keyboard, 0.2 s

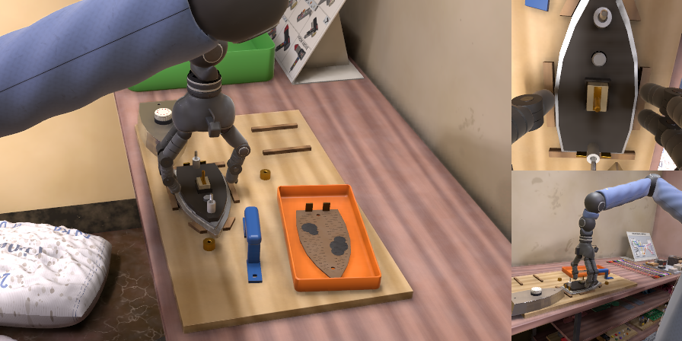R -74 767 1189, -2 100 1, -97 -2 -24, 88, tips 0 -55 176, 15 54 178, -15 56 178. Base. Camera 830, 2 53 85, 100 -3 0

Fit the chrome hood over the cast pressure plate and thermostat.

> a13 r15 w28 z31 thumb 0 -11 0 index 0 12 0 middle 0 11 0
